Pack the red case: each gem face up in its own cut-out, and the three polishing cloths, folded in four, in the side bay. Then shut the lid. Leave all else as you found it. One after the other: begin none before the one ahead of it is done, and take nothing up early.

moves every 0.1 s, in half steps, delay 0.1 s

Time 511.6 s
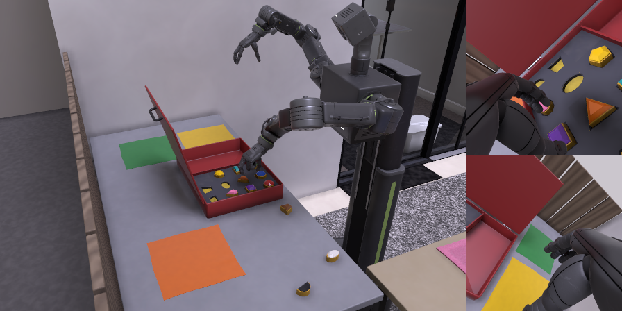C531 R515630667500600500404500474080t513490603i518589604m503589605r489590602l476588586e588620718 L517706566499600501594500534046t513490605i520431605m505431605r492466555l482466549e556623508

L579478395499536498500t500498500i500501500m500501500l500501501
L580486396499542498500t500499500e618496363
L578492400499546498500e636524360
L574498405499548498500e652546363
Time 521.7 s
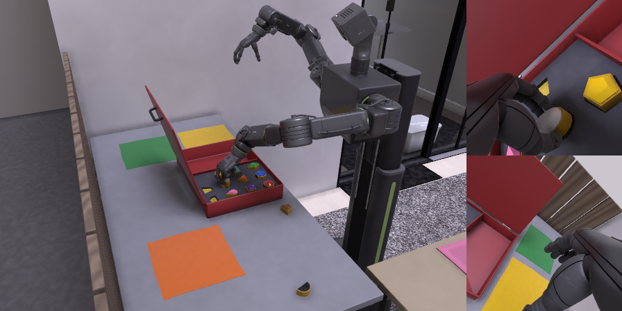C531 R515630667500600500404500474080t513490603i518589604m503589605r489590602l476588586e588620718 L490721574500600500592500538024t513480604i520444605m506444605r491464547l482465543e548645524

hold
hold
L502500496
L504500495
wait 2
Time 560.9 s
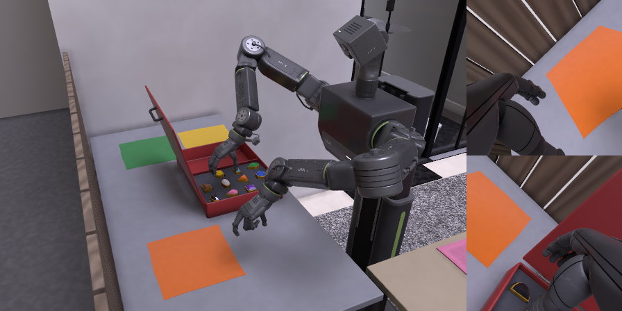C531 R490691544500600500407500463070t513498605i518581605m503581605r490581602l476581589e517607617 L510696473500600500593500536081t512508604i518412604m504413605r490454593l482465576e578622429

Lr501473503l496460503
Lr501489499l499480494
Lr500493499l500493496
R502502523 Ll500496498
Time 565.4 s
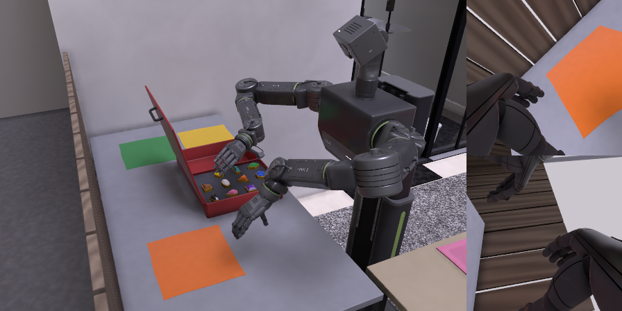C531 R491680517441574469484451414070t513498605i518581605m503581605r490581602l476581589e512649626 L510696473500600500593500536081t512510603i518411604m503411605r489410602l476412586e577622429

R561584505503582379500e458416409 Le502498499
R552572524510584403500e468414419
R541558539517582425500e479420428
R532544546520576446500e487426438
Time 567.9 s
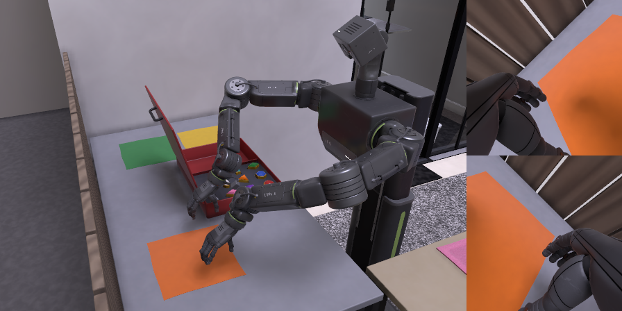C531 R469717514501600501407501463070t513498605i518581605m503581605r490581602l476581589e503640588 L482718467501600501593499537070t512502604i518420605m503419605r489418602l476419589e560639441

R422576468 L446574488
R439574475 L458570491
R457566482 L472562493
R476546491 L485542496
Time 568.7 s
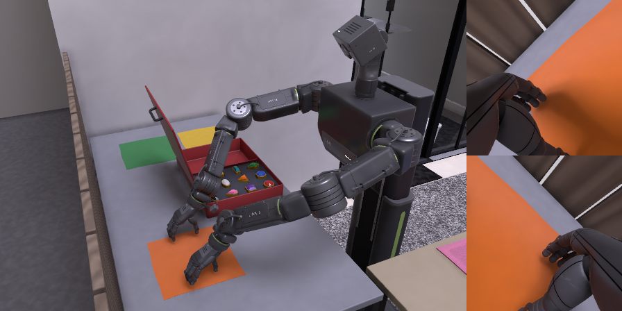C531 R455733508500600500407500463070t513498605i518581605m503581605r490581602l476581589e505653577 L473733465500600500593500537070t512502604i518420605m503419605r489418602l476419589e555651449

hold
hold
R503500500
L501500502
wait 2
R501506502 L501506502
R501518502 L501516502
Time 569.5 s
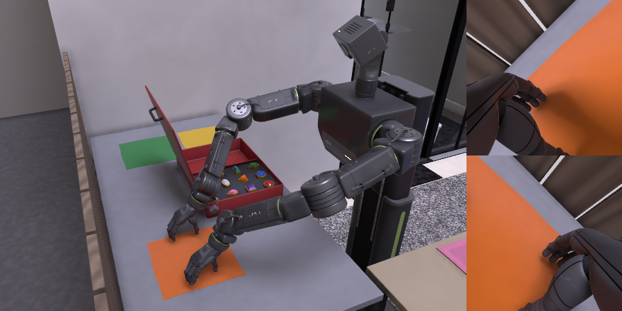C531 R455733508500600500407500463070t513498605i518581605m503581605r490581602l476581589e505653577 L473733465500600500593500537070t512502604i518420605m503419605r489418602l476419589e555651449

R503524500 L501522502
R503522500 L501522502
R503516500 L501516502
R503510500 L503512500
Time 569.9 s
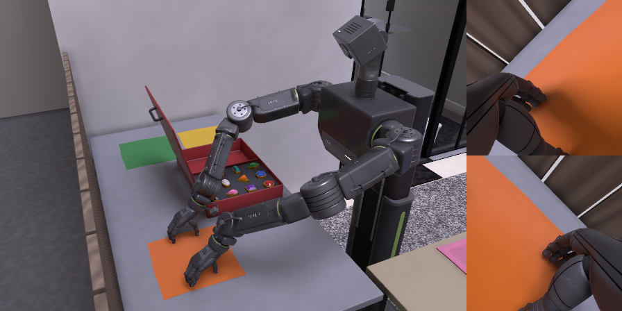C531 R455736508500600500407500463070t513498605i518581605m503581605r490581602l476581589e505655576 L472736465500600500593500537070t512502604i518420605m503419605r489418602l476419589e555653450

R503510500 L503510500
R501508502
L503508500
R500506500m500499501 L503506500
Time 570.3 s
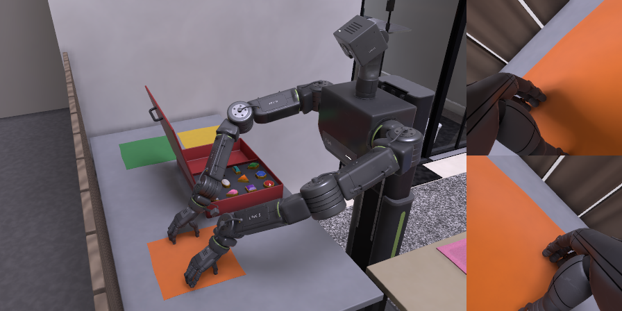C531 R455736508499600500407499463071t513498605i518581605m503582605r490581602l476581589e505655576 L472736465499600500593501537070t512502604i518420605m503419605r489418602l476419589e555653450

Lm500501501
Rm500499501
Lt501500500
Lm500501501
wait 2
R501506502500500500500 L503508500500500500500
R501506502498500501500 L503508500498500501500
R504508502500500503500
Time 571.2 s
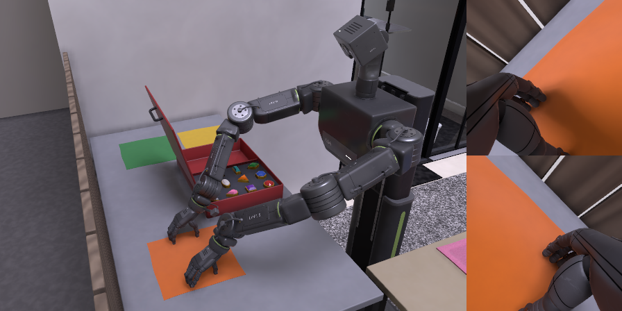C531 R455736508499600500407499463071t513497604i518581605m503581605r490581602l476581589e505655576 L472736465499600500593501537070t513502604i518420605m503419605r489418602l476419589e555653450

Rm501500501
L503508500500500500500m501501501
R501508502
hold
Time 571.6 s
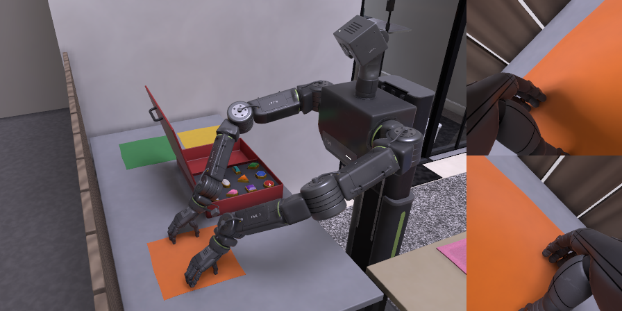C531 R455736508498600500407498463071t513498604i518581605m504581606r490581602l476581589e505655576 L472736465498600499593502537070t513502604i518420605m503419606r489418602l476419589e555653450

Rm500499500 Lt500500501
hold
Lm500501500
Lm500499500r500502500
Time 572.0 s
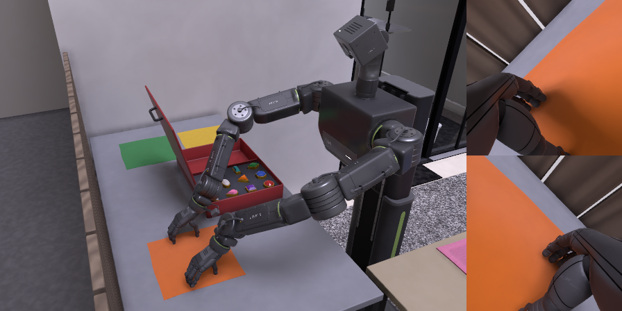C531 R455736508498600500407498463071t513497604i518581605m504581606r490581602l476581589e505655576 L472736465498600499593502537070t513502605i518420605m504419606r489418602l476419589e555653450

Lt500494501i500504501m500501500r500505500l501504502
Rt499501500 Lt500488501i500507501m500503500r500505500
Rt500502501i500498501r500495500l501497501 Lt501477500i500512501m500506500
Rt500514501i500492501m500497500r500494500l501495502 L502508499500500500500t502464496i499516499m500509499
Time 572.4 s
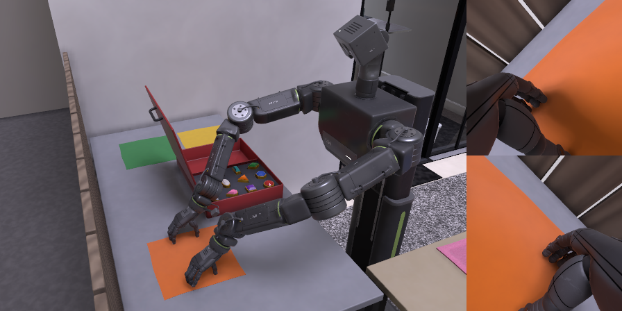C531 R455736508498600500407498463071t513498604i518581605m504581606r490581602l476581589e505655576 L473736465499600499593501537066t512500606i518423606m504420606r489423602l477422590e555653450

Rt501527500i500485501m500493500r500495500 L499508498t503464494i499515499m500509499r500502500l500502501
R500508500t502540494i500480499m500490499 Lt503470489i500517496m500513498r500506500l500505501
R500504500500500500500t503537492i500483498m500490499r500497500l500497501 L500502500500500500500t499520501i501493499m500503500r500507500l500506501
R500504500t504532486i499479494m500482497r500492500l500492501 Lt498533504i501481500m500494501r500499500l500499500
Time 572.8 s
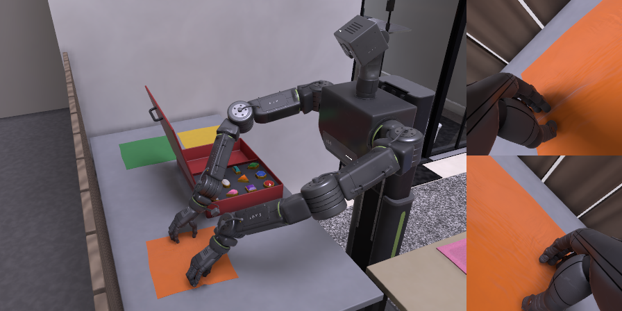C531 R455736508498600500407499463028t513527603i518563605m504572605r490575602l477576591e505655576 L472736465499600500593501537009t515461599i517444604m504434604r489428602l477427592e555653450

Rt502519490i499481494m500482497r500487500l500487500 L503500500t498533504i501476500m500489501r500496500l500497500
Rt501510495i500486496m500485498r500484500l500485500 Lt499518500m500490500
Ri500486496m500491499r500486500l500487499 Lt500512499i500499500r500498500l500498499
Rt501509496i500485496r500489500l500490500 Li500504501m499496501
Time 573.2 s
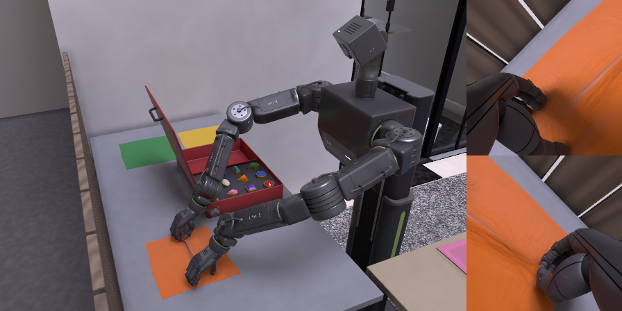C531 R455736508499600500407499463000t515543597i517552604m504553603r490559602l477560592e505655576 L473736465499600500593501537061t513496604i518420604m504424605r489425602l477425592e555653450

Rt500505499i500488497m500496500r500493500l500493500 Lt500503500
Rt499499502i500492498m500498501r500495500l500495500 Lt500497501l500501500
Rt498497502i500493498r500496500l500496500 Ll500502501
Rt498494503i500494498r500496500l500497500 Lm500501500
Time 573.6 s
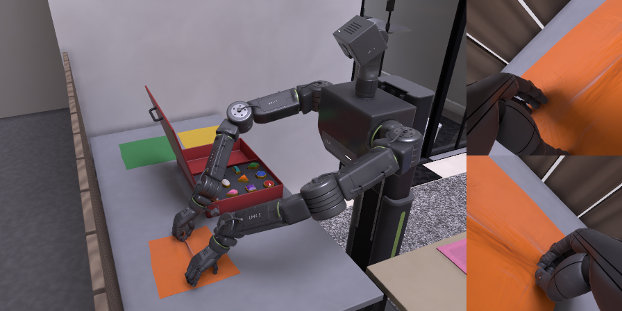C531 R455736508498600500407498463000t516542599i518551605m504551604r490550602l477551592e505655576 L473736465499600500593501537063t513499604i518425605m503422606r489425602l477424591e555653450

Rt498493503i500496499l500498500 Lt500498500
Rt499493503i499498500m500501501 Lm500502500l500499500
Rt499495502l500499500
Rt499496502i500501501 Lm500503500
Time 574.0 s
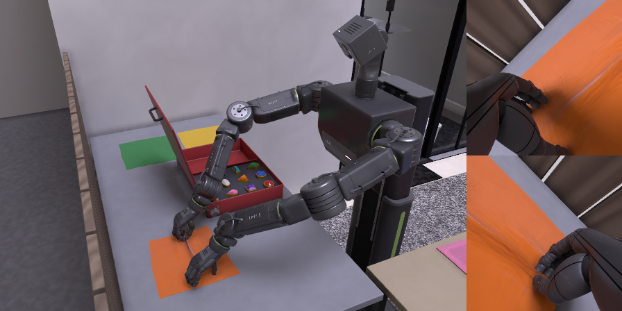C531 R455736508498600500407498463003t513534602i517548604m504551605r490547602l477548592e505655576 L472736465499600500593501537060t513497604i518425605m503422605r489425602l477424591e555653450

Rt499491502i500507501m500504501r500507500l500506500
Rt500486501i500513500m500511500r500510499l500510500
Rt500482501i500520500m500516500r500514500l500517500 Lm501502500
Rt500477500i500519500m500518500r500515500l499518500
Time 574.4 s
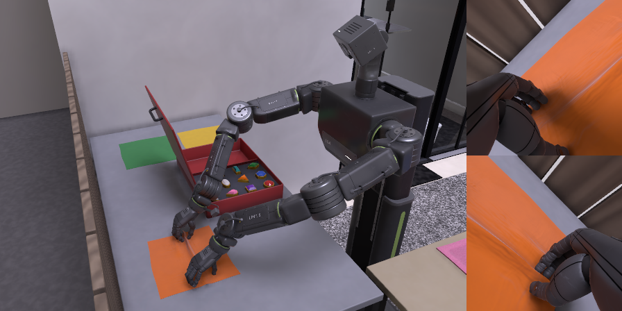C531 R455736508498600500407498463016t513526604i517554605m504555605r490552602l477554592e505655576 L473736465499600500593501537059t513497604i518425605m503424605r489425602l477424591e555653450

Rt500475499i500514500m500514500r500517500l499517499
Rt500479498l501510499
Rt500486497r500508500 Lm500501500
Rt500499500r500504500l501501500
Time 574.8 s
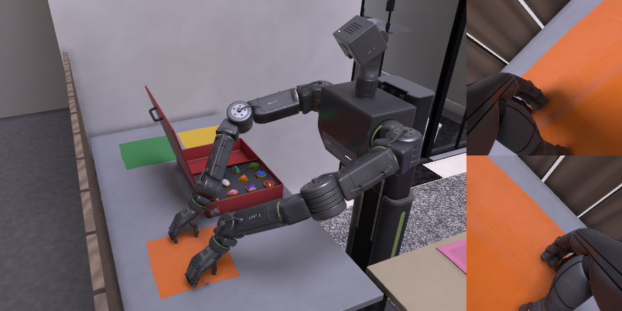C531 R455736508499600500407499463066t513496603i517575605m503574605r489573602l477576591e505655576 L473736465499600500593501537059t513497604i518425605m504425605r489425602l477424591e555653450

Rt500508501l500501500
R501500502t500510502
R501496502 L503498500
R501490502t500499500i500504500m500505500r500504500l500503499 L500494500t500502500i500498500m499498500r500497500l500497499
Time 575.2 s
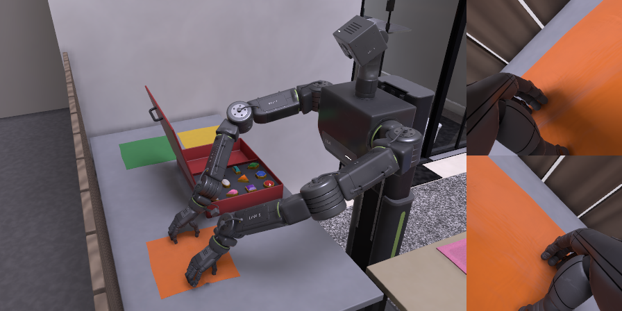C531 R455736508498600500407498463061t513502604i517575605m503575605r489575602l477577591e505655577 L473736465499600500593501537059t513496604i518425605m504425605r489425602l477424591e555653450

R496488501t500495500i500506500m500506500r500506500l500505498 L491490502t500506500i500495500m499493500r500494500l500495498
R493488500 L482488503
R491492502 L482492503m500496500
L488496504
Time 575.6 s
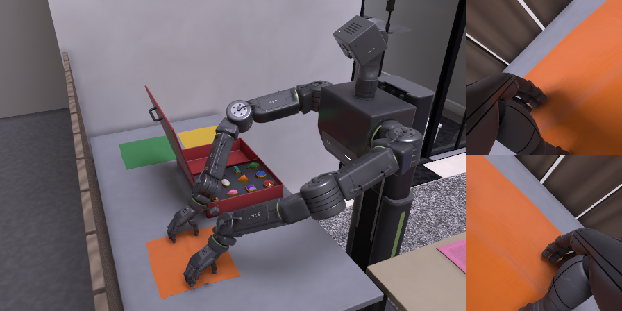C531 R454734508498600500407498463070t512498604i517580605m503581605r489581602l477581589e505654577 L471734465499600500593501537069t513502604i518420605m503419605r489419602l477419589e554653451

hold
hold
hold
R503502500 L502502499
R501510502 L499508498
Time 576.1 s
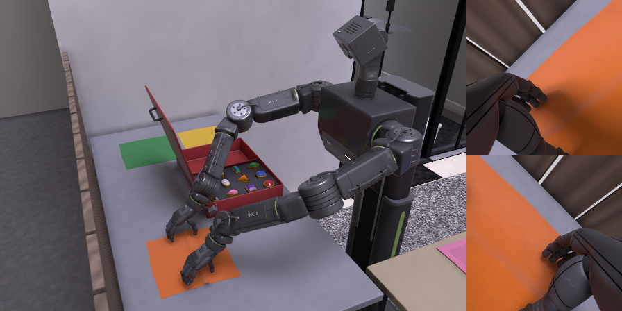C531 R454734508498600500407498463071t512497604i517581605m503581605r489581602l477582589e505654577 L470734465499600500593501537070t513503604i518420605m503419605r489419602l477419589e554653452

R501518502499500498500 L496514498
R501520502 L496516498
L499514498
R500510500 L500512500
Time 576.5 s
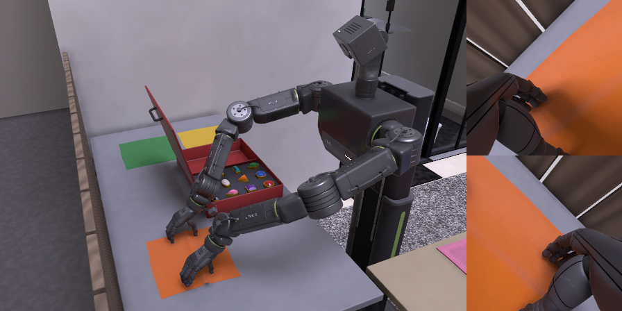C531 R454736508499600499407499463071t512497604i517581605m503581605r489581602l477582589e505656576 L469736465499600500593501537070t513503604i518420605m503419605r489419602l477419589e553655453

R503508500t500501500
hold
R500506500
R500506500
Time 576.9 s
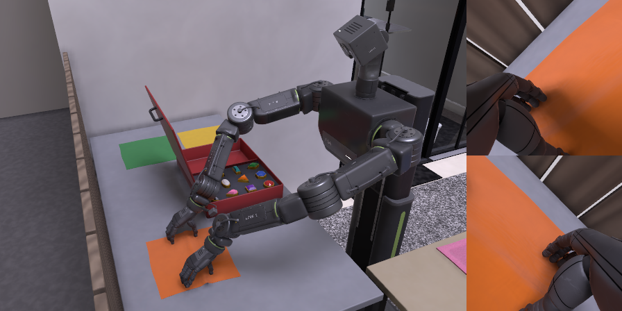C531 R454736508499600499407499463071t512497604i517581605m503581605r489581602l477582589e505656576 L469736465499600500593501537070t512503604i518420605m503419605r489419602l477419589e553655453

Rt500503500i500497500m500497500r500497500l500498501 Lt500496500i499502500m500503501r500503500l500502501
Rt501511501i500495501r500494500l500495502 Lt500489501i499505500r500507500l500505502
Rt501522501i500490501m500494501r500494500l500495502 L502506499t501477500i499511500m500507500l500505502
Rt501526499i500488500m500492500r500495500l500496502 Lt502472498i500514500m500510499r500505500l500504501
Rt502524498i500489500m500493500r500496500l500497501 L502506499t502473496i500513499m500510499r500505500l500505501
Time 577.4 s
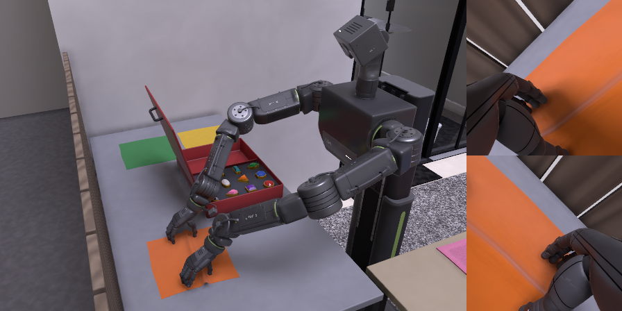C531 R454736508499600499407499463054t512508605i517573606m503576605r489575602l477577591e505656576 L469736465499600500593501537052t512491605i517428605m503424605r489425602l477424591e553655453

R500506500t500491499i500505499m500501500r500501500l500499500 Lt500510500i501495500m500500501r501500500l500502501
R500502500t500480500m500502500l500502499 L500502500t499522501i500489500m500496501r500497500l500497499
Ri501510499 Lt499520501i501487500m500495501
Rt500487499i500503500 Lt500514500i500496500m500496500
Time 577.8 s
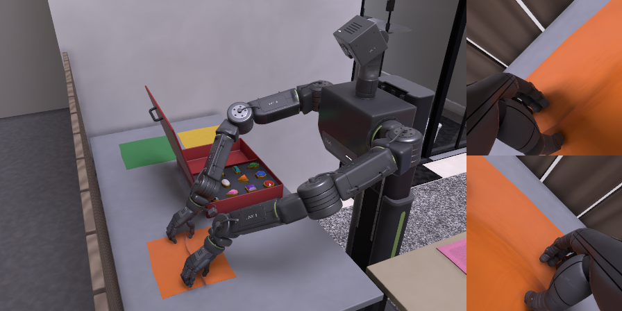C531 R453736508499600499407499463054t513507604i517574605m503575605r489575602l477573592e505656576 L469736465499600500593501537052t513491605i518426605m503427605r490425602l477425592e553655453

Rt500493499 Lt500508499
Rt500498500i500499500 Lt500503500i500502500m501497500
Rt500503501i500499500m500501501 Lt500498500
Rt500505501
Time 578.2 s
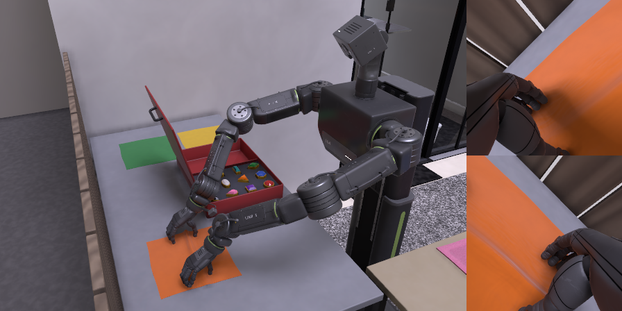C531 R453736508499600499407499463064t513499604i518576605m503574605r489575602l478574592e505656576 L469736465499600500593501537063t513500604i518424605m503424605r489425602l477426592e553655453

Lt500497500
Rm500501500 Lt500498500
Lt500498500m500500501
R501504502 L501504502
R501506502 L501506502
Lm500501500
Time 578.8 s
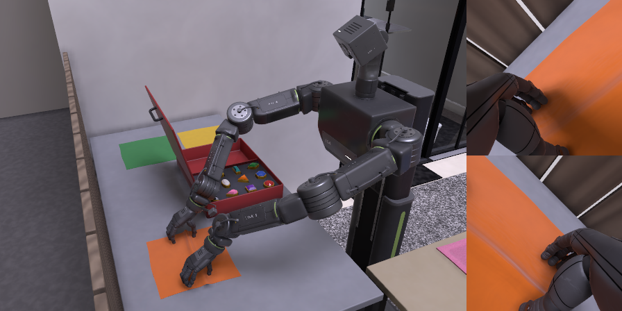C531 R453736508499600499407499463059t513503605i518575605m503575605r489575602l477574592e505656576 L469736465499600500593501537059t513496604i518425605m504424605r489425602l477426592e553655453

hold
hold
Rt500501500
Lm499501500
Lt500501500
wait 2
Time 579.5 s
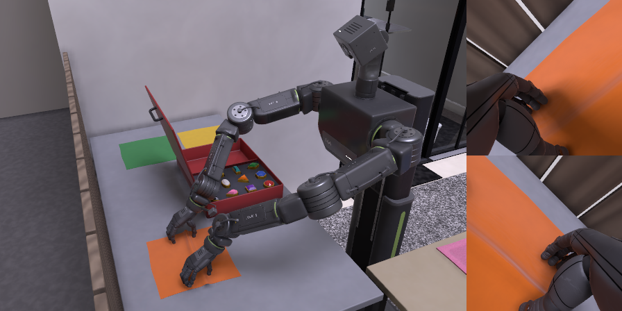C531 R453736508499600499407499463059t513503605i518575605m503575605r489575602l477574592e505656576 L469736465499600500593501537059t512496604i518425605m503424605r489425602l477425592e553655453

Rt500503500i500497500m500497500r500497500l499500500 Lt500497500i500503500m500504500r500503500l500501500
Rt500507500i500496500m500498500r500494500l499497500 Lt501492500i500504500m501502500r500506500l500504500
Rt501520499i500490500m500495500r500494500l500497500 Lt501481499i500509500m501505500r500506500l500503500
Rt502531495i500484499m500491499r500495500l500498499 L502506499t502473496i500513499m500507499r500505500l499502499
R500506500t501524496m500491499r500495500l499497498 Lt501482497i500510499r500505500l499502498
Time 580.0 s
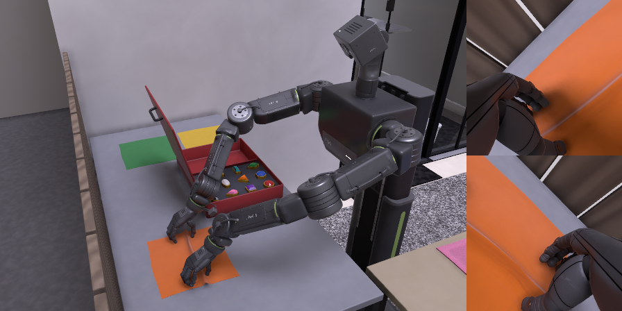C531 R454736508499600499407499463034t513520604i518564605m503570605r489569602l478568593e505656576 L469736465499600500593501537035t513480603i518434605m503430605r489431602l478431593e553655453

Rt500511497i500491498m500491499r500490500l499493498 Lt500493499i500507499m500507500r500508500l499506498
Rt499499501i500495500m500492500r500489500l499491498 Lt499502501i500504500m500505501r500508500l500506499
R503504500t499495502i500498500r500491500l500493499 Lt499504502i500502501m500504501r500507500l500505500
Rt500494502i500500501m500498501l500496500 Lt500504502l500503500
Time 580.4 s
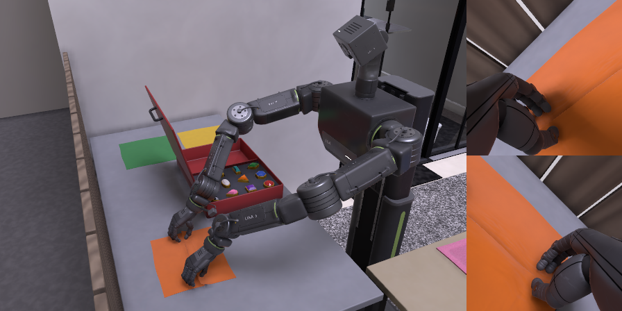C531 R453736508499600499407499463015t513530602i517555604m503560604r489558602l477560592e505656576 L469736465499600500593501537023t513474602i518441604m503436604r489439602l477438591e553655453

Rt500492502i500504501m500502501r500502500l500502501 Lt500506501i500497500m500499500r500499500l500499501
Rt499486502i500510501m500507501r500509500l500508500 Lt500511501i500493500m500496500r500492500l500493501
Rt499483502i500513501m500510501r500511500l500512500 Lt500514501i500491500m500494500r500490500l501493500
Rt499483501i500512500m500509500r500510500 Lt500514501i500492501m500494501r500492500l500493499
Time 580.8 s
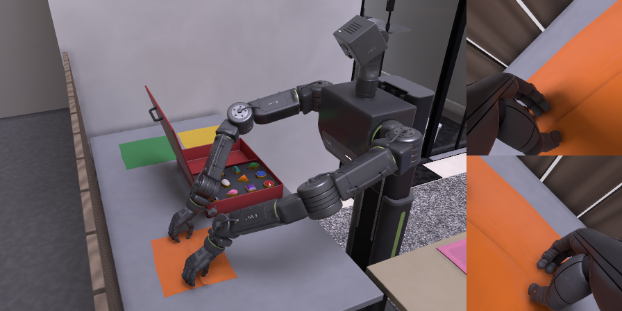C531 R453736508499600499407499463026t513523603i517561605m503563605r489562602l477563592e505656576 L469736465499600500593501537031t513479604i518436605m503435605r489436602l477434593e553655453

Rt500484501m500507500l500506500 Lt500513501
Rt500487500i500502500 Lt499511500i500499500
Rt500490500m500501500 Lt499509500
Rt499496500r500499500 Lt499504500m500499500r500501500l500501500
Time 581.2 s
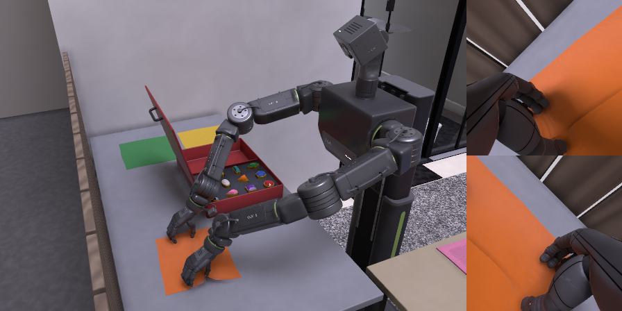C531 R453736508499600499407499463050t514507604i517570605m503571605r489570602l477571592e505656576 L469736465499600500593501537047t513492604i518431605m503432605r489431602l477429592e553655453

Rt499501500r500496500l500496500 Lt499498500i500501500m501500500r500505500l500505500
Rt500515499i500493500m500497500r500495500l500495500 Lt500485499i500506500m500503500r500506500l500506500
Rt501527496i500488499m500494499 Lt501475495i500512498m500506499
Rt502533493i500484498m500491499l500498500 Lt502470492i499516497m500508498r500503500l500502500
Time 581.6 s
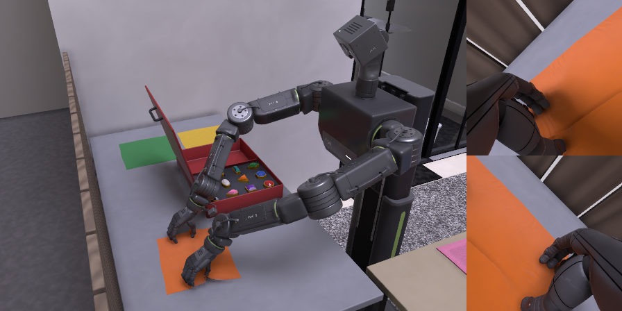C531 R454736508500600499407499463034t514518603i517563605m503568605r489565602l477567592e505656576 L469736465499600500593501537030t513479603i518437605m503435605r489436602l477435592e553655453

Rt502526492i500485497m500490499r500495500l500495500 Lt502477492i499514497m500509498r500505500l500505500
Rt500511497m500491499r500492500l500492500 Lt500493499i500507499m500506500r500507500l500507500
Rt499498502i500496500m500495500r500491500l500491500 Lt498523507i501489503m500494503r500498500l500498500
R503500500t498493504i500499501m500497501r500492500l500493500 L503500500t498529507i501486503
